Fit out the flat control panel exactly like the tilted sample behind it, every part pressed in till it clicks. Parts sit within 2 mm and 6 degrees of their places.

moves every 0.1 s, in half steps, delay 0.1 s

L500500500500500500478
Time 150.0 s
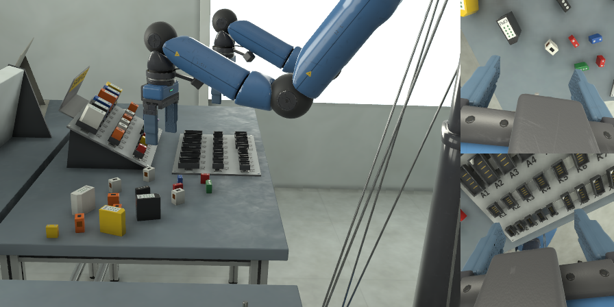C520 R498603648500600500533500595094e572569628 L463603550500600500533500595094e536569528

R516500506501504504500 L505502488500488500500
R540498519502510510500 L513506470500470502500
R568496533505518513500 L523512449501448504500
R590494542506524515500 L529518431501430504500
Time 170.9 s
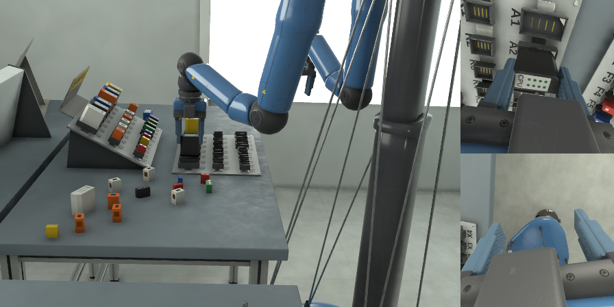C520 R564614721491598518592502539094e601595648 L475632628500600500400500498055e528592572

L502508501500498500500
L502510500
L501512498
L500514498
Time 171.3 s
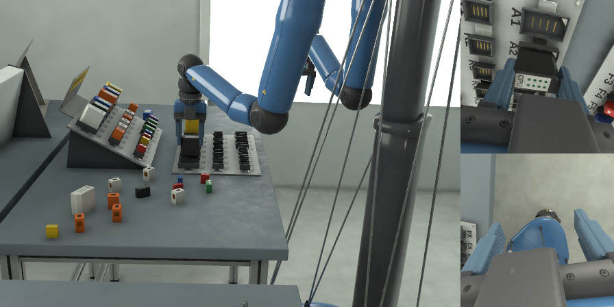C520 R563615721491598518592502539094e601595648 L475633628500600500400500498055e529592571

L500516502
L500520502
L500524502
L500522500
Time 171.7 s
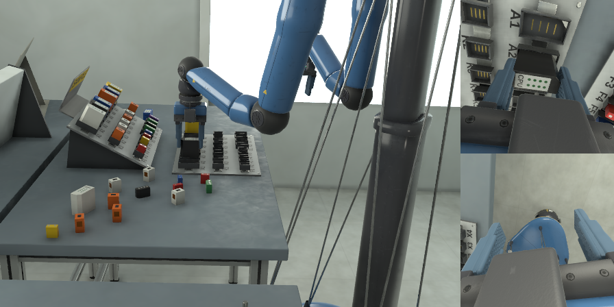C520 R564614720490598518592502539094e601595648 L475635628500600500400500497055e529592571

hold
hold
L500508500500500500510
L500502500500500500513
hold
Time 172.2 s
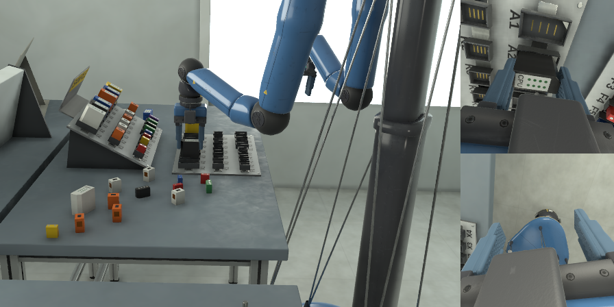C520 R564615721491598518592502539094e601595648 L475636628499600500400499497055e529593571

L500500502
hold
L500500500
hold
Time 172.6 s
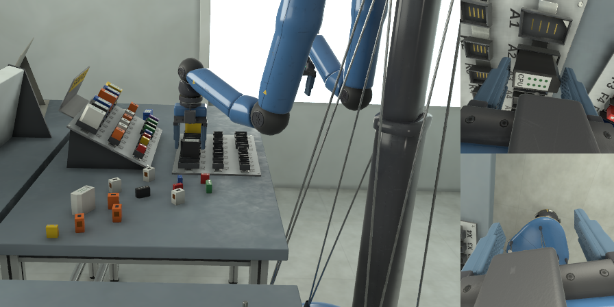C520 R564614721491598518592502539094e601595648 L475636628499600500400499497068e529593571

L500496498
L500470500
L497446495500498500504
L480448468503488503500
L458464436505478505500
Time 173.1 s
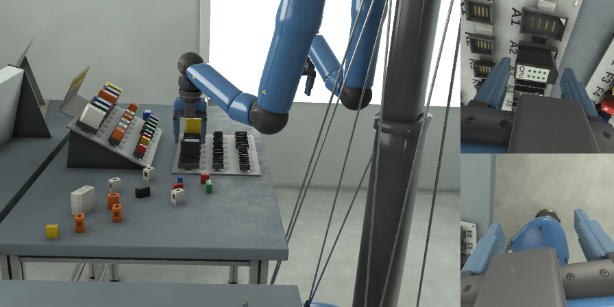C520 R563614721491598518592502539094e601595648 L475630628499600500400499497068e528592572

L441482411505470503500
L433494401502464501500
L430500398498462500500
L430502398498462499500
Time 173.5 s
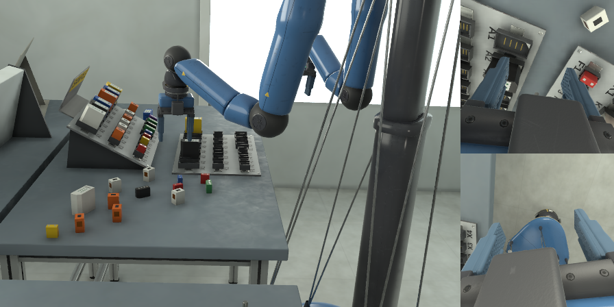C520 R564614721491598518592502539094e601595648 L463625610497600503403498476072e528593566

L430502398498462499500
L430502398498462499500
L430502398497462497500
L430500398497462495500
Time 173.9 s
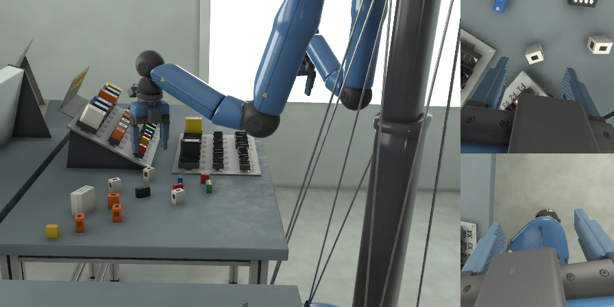C520 R564615721491598518592502539094e601595648 L448625588498600502414499449072e521592563

L429500396497462497500
L430500398498464500500
L428500398499464502500
L430500400498464500500
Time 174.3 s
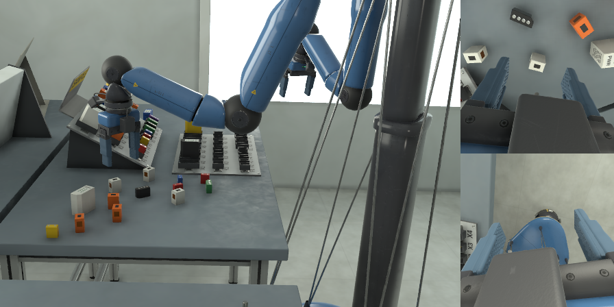C520 R563614721491598518592502539094e601595648 L433626565500600500432501427072e509588559

L439504410500466500500
L449510424500472502500
L463518447499480502500
L478522470498488500500
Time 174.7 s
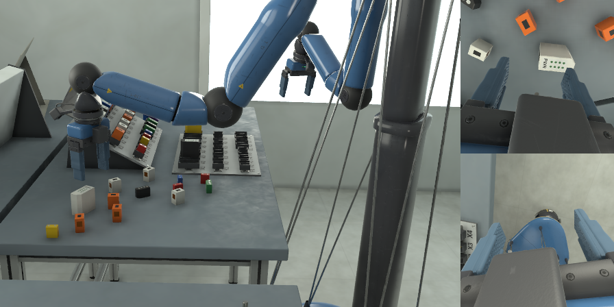C520 R563614721491598518592502539094e601595648 L420627546500600501452501412072e498583552

L491516488
L497504497
hold
hold
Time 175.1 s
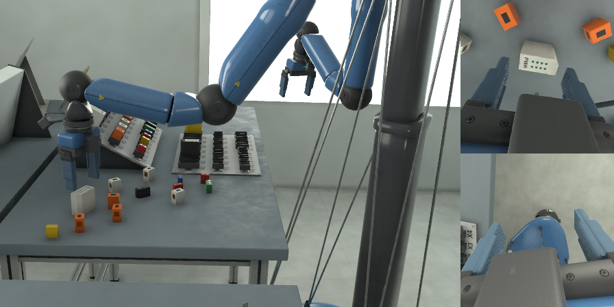C520 R563614721491598518592502539094e601595648 L417630542500600500457500410072e495581550

L500524498
L499546496
L500548498
L498536500500498502460
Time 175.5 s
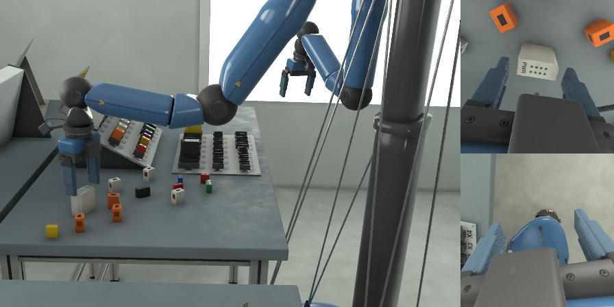C520 R564614721491598518592502539094e601595648 L417635541500600500457500410072e496581550

L500520500500500502460
L502506500500500500460
hold
L500500500500500500460
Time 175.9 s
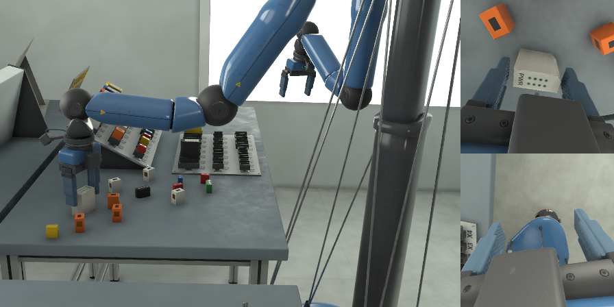C520 R563614721491598518592502539094e601595648 L417640541500600500457500410063e496581550

L500500500500500500490
L500496500500500500490
L500472500500500500490
L503448503500502500500
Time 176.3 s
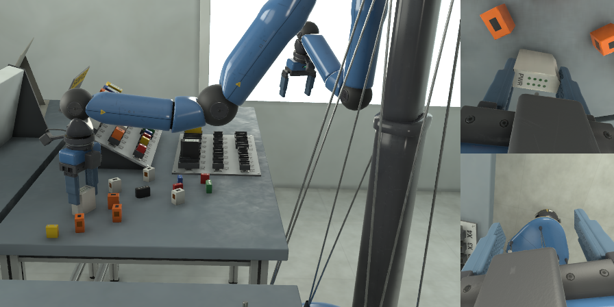C520 R564614721491598518592502539094e601595648 L417640541500600500457500410055e496581550

L518436522500510500500
L536440545500518500500
L554464569500528500500
L568488586500536498500
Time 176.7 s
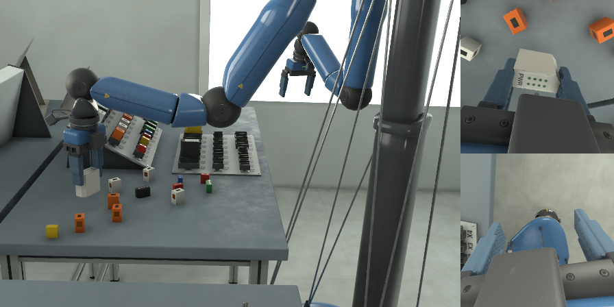C520 R563614721491598518592502539094e601595648 L420628546499600500451500413055e499583552

L574500593500540498500
L574502593500540500500
L574500593500540502500
L574500593500540502500
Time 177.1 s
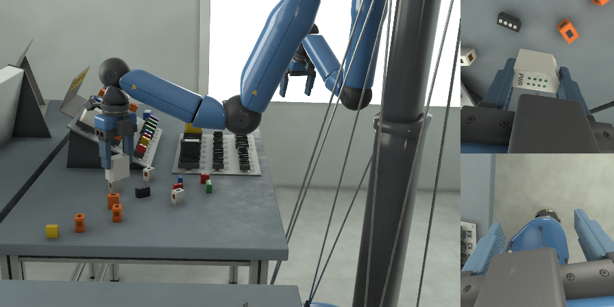C520 R563615721491598518592502539094e601595648 L435626565499600499428499430055e513589559

L576500593502540501500
L576500595503540503500
L575500595503540503500
L574500593502540501500
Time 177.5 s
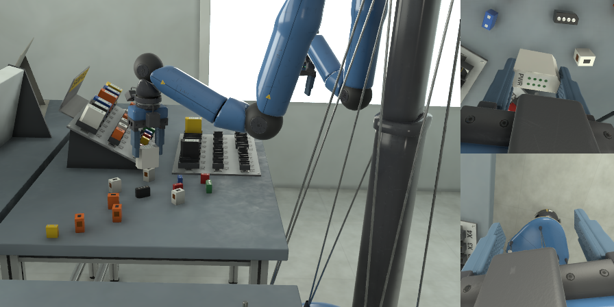C520 R563614721491598518592502539094e601595648 L454626588496600501409497458055e528593562

L572500592502540500500
L571502590500540500500
L563508581500534498500
L551518568499528494500
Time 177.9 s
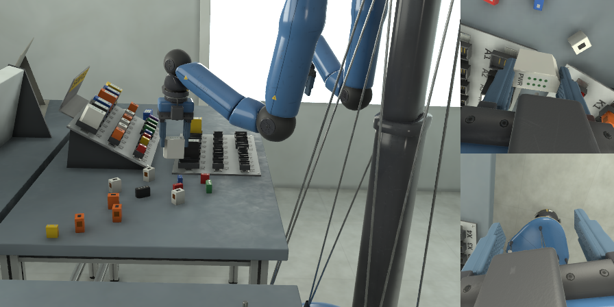C520 R564614721491598518592502539094e601595648 L467626605496600502402496483055e533594563

L532526546496518493500
L514528523497510495500
L504518509
hold
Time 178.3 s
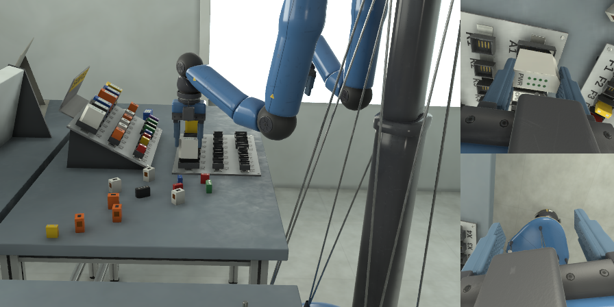C520 R564615721491598518592502539094e601595648 L475631616500600500400500498055e533594565

hold
hold
L502504501
L502508501
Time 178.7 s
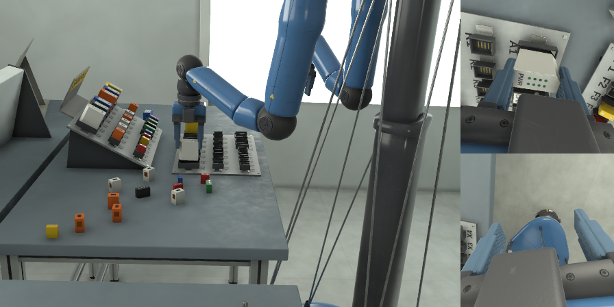C520 R564614721491598518592502539094e601595648 L475632616500600500400500498055e533594565

L502510500
L500512500
L500514500
L500516502
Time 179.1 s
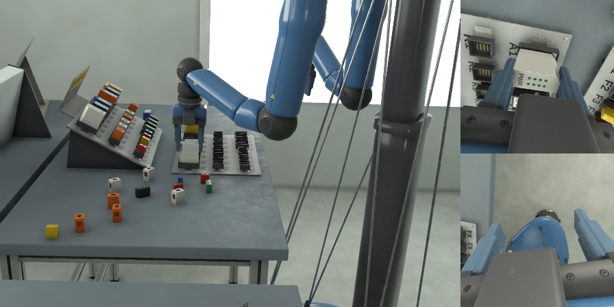C520 R563614721491598518592502539094e601595648 L475634616500600500400500498055e534594565

L500520502
L500524502
L500522500
L500518500
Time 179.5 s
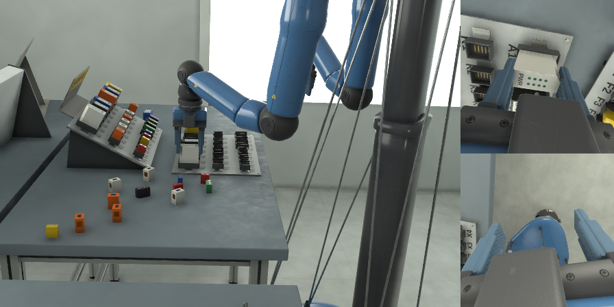C520 R564614720490598518592502539094e601595648 L476636616499600500400499498055e534594564

hold
hold
L500510502500500500510
L500502500500500500513
hold
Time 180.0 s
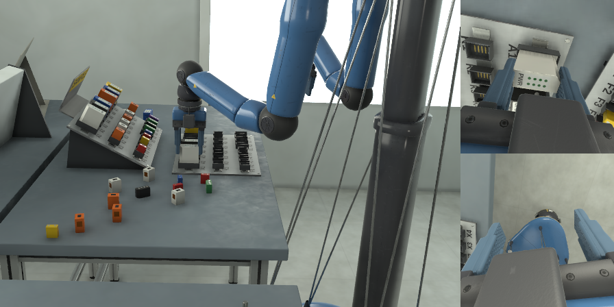C520 R564615720490598518592502539094e601595648 L475636616500600500400500498055e534594565

L500500502
hold
L502492500
L501470498502500501500
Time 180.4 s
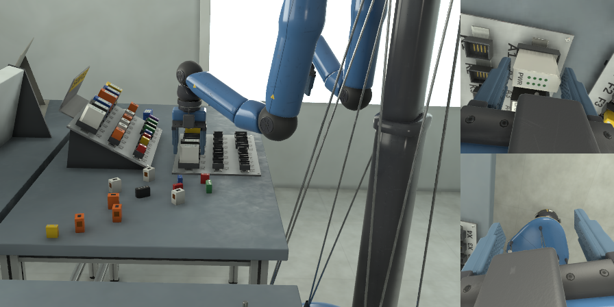C520 R563615721491598518592502539094e601595648 L475636616500600500400500498068e534594565

L496446493503500503475
L474452461503498505500
L451470423504496507500
L439488402501496504500
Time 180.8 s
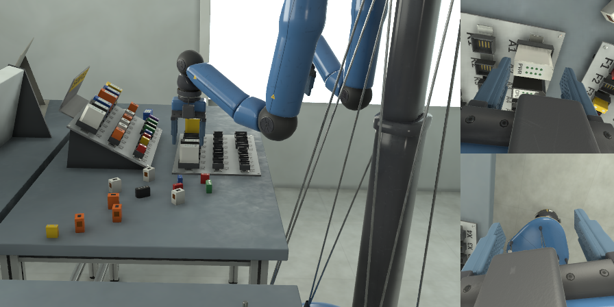C520 R564615721491598518592502539094e601595648 L473627613497600502400497498068e534594564

L435500394498496500500
L435508392496494499500
L435512394495494497500
L433514395497496495500
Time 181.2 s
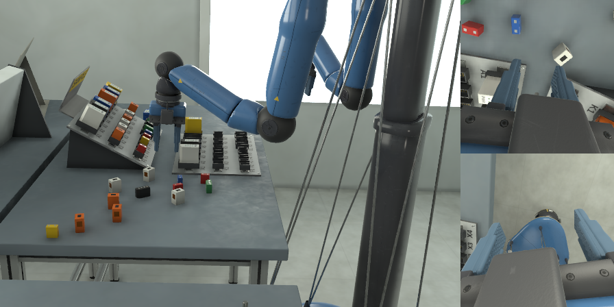C520 R564614721491598518592502539094e601595648 L460626590496600502400497494043e532594561

L433516395497496495500
L435516394497496497500
L435514394498496500500
L442514405498496500500
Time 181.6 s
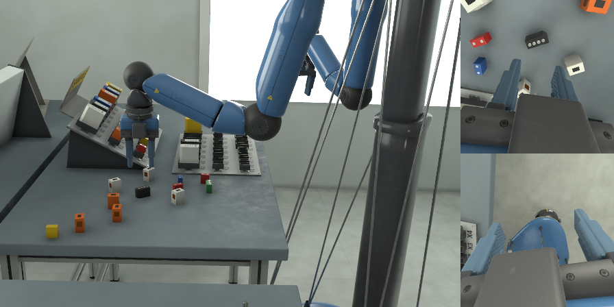C520 R564615721491598518592502539094e601595648 L445630568500600501400500491043e522592558

L450518420498496500500
L465522443
L479524466
L490514486
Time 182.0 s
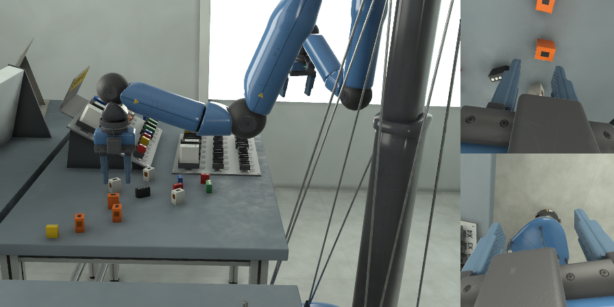C520 R563614721491598518592502539094e601595648 L435633550501600501401501488043e513590554

L497504497
hold
hold
L500520498500498500500
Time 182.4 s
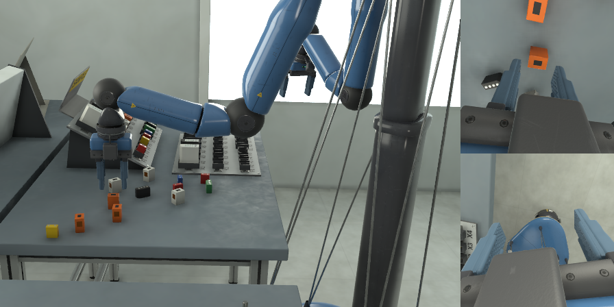C520 R564614721491598518592502539094e601595648 L434635549500600500401500488043e512589554

L499538496
L500542498
L500532500500500500460
L500518500500500500460
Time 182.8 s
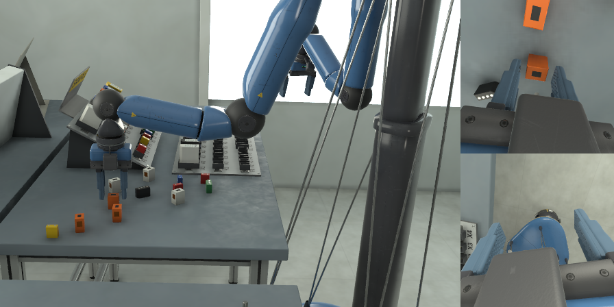C520 R563614721491598518592502539094e601595648 L433643548500600500401500487043e513590554

L500504500500500502460
hold
L502500500500500500470
hold
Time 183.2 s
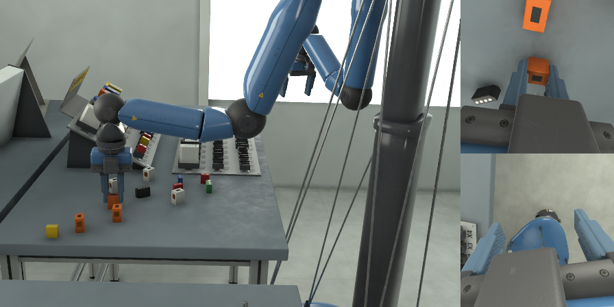C520 R564614721491598518592502539094e601595648 L433644548500600500401500487026e513590554

L502496500
L512476505
L527454516
L558452535
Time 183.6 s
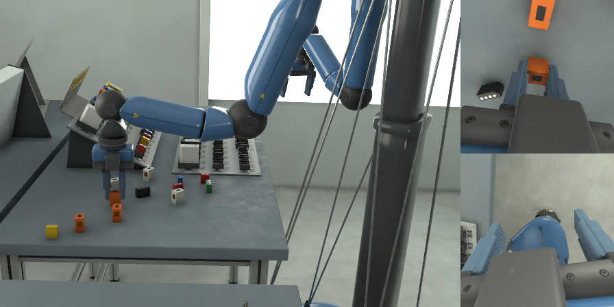C520 R563614721491598518592502539094e601595648 L436639550500600500401500487025e516591554

L589464554
L605480567500502498500
L604490574500504498500
L599496579
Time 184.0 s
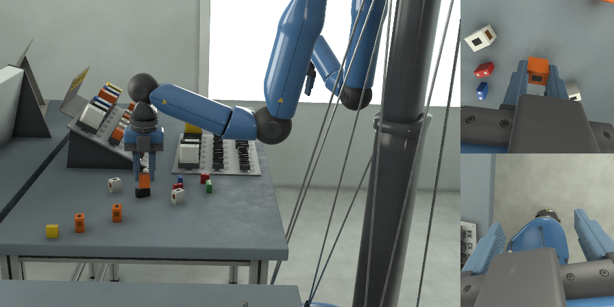C520 R564615721491598518592502539094e601595648 L454634561500600500401500488025e529594556

L596500582502502500500
L591500587502502500500
L586500592
L581500598501502498500
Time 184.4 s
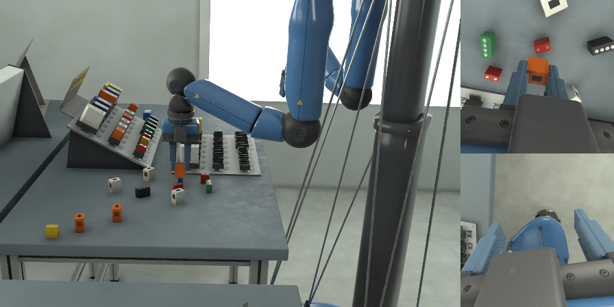C520 R563614721491598518592502539094e601595648 L474633580499600499401499490025e547595555

L574498603501504498500
L566498610
L558500613502502500500
L551500617502504500500
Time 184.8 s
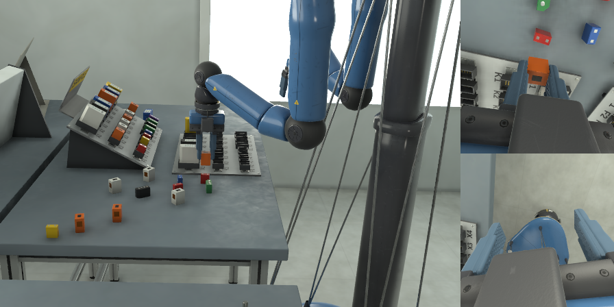C520 R564614721491598518592502539094e601595648 L490633602499600499400499492025e549595552

L544498621
L534496623501502498500
L527496627501502498500
L518498627502502500500
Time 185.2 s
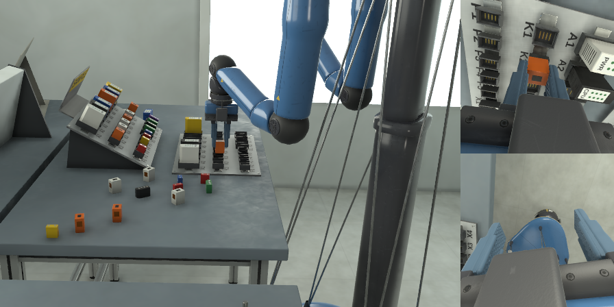C520 R564614721491598518592502539094e601595648 L498632628500600499400500494025e540595561

L511498629502502500500
L502496629502502500500
L496496629502504500500
L490496628
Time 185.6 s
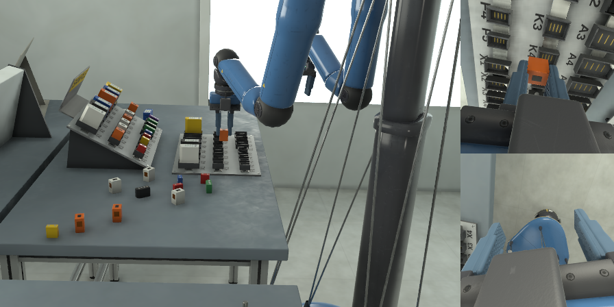C520 R564614721491598518592502539094e601595648 L500632656500600499400500496025e532591581

L485498625
L482500613502502501500
L482504597
L485512567
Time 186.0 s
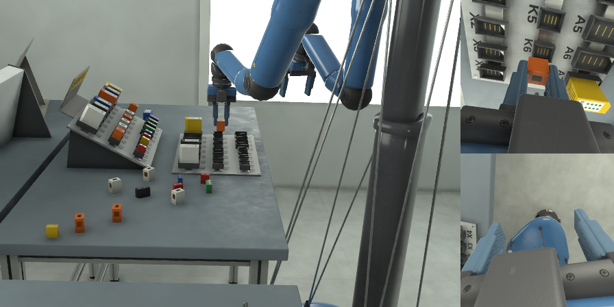C520 R563615721491598518592502539094e601595648 L497633681500600499400500498025e526579604

L491518537
L496514515
hold
hold
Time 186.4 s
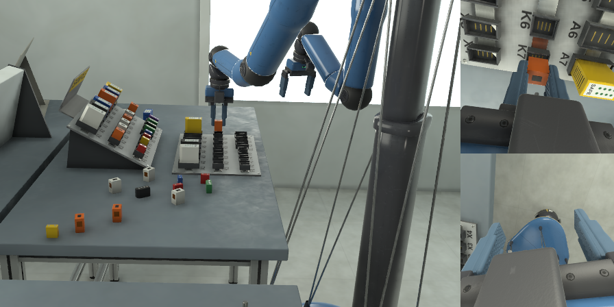C520 R563615721491598518592502539094e601595648 L496636689500600500400500498025e523571614

hold
L500504500
L500510500
L500512500
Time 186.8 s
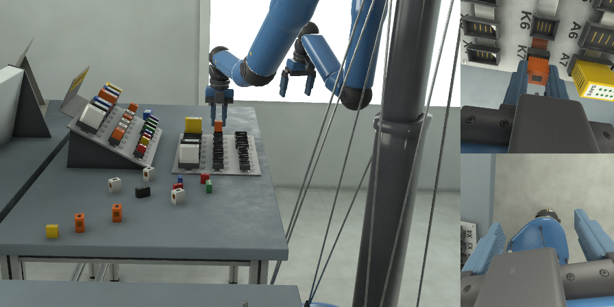C520 R564615721491598518592502539094e601595648 L496636689500600500400500498025e523571613

L500510500
L500512500
L500518500
L498522500
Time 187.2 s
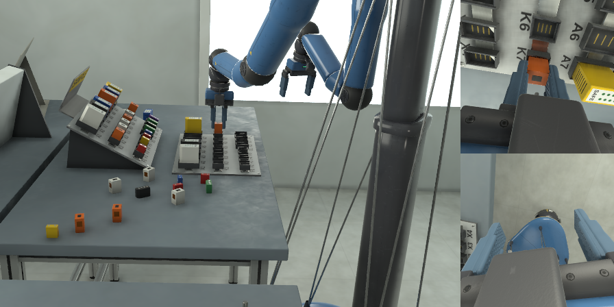C520 R564614721491598518592502539094e601595648 L496638689499600500400499498025e523571614

L498526500
L498524500
L500518500
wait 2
L500510500500500500510
